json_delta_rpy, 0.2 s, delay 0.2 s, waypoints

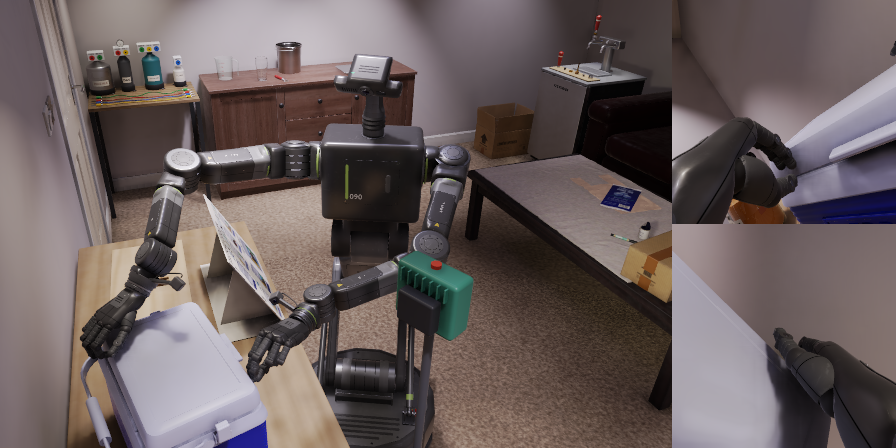R 638 -519 973, 25 -7 -97, 82 -52 25, 0, tips 64 95 80, 23 81 105, 5 84 111, -14 79 106, -32 68 91. L 677 -204 984, 69 -33 -64, -58 28 -76, 8, tips 15 -36 124, 23 -55 125, 6 -64 128, -10 -40 66, -21 -39 59. Base. Camera 1511 43 1817, -87 -9 -49, -10 99 0

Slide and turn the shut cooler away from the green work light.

{"right": {"position": {"x": -0.7, "y": 2.8, "z": -1.8}, "rotation": {"roll": -0.2, "pitch": 0.1, "yaw": 0.5}, "index": {"index_x": 0.0, "index_y": -7.8, "index_z": -1.8}, "middle": {"middle_x": 0.0, "middle_y": -0.1, "middle_z": 0.0}, "ring": {"ring_x": -0.1, "ring_y": -0.1, "ring_z": 0.4}, "little": {"little_x": -0.1, "little_y": -0.4, "little_z": -0.1}}, "left": {"position": {"x": 1.1, "y": -2.2, "z": 0.7}, "rotation": {"roll": -0.1, "pitch": -0.1, "yaw": 0.0}, "grip": 0.17, "thumb": {"thumb_x": -0.1, "thumb_y": 0.0, "thumb_z": -0.5}, "index": {"index_x": 3.0, "index_y": -13.0, "index_z": 3.0}, "middle": {"middle_x": 1.0, "middle_y": -1.0, "middle_z": 1.0}, "ring": {"ring_x": 0.6, "ring_y": -0.1, "ring_z": -0.2}, "little": {"little_x": 0.0, "little_y": 0.2, "little_z": 0.1}}, "base": {"forward": 0.0, "left": -0.1, "turn_left": 0.0}}
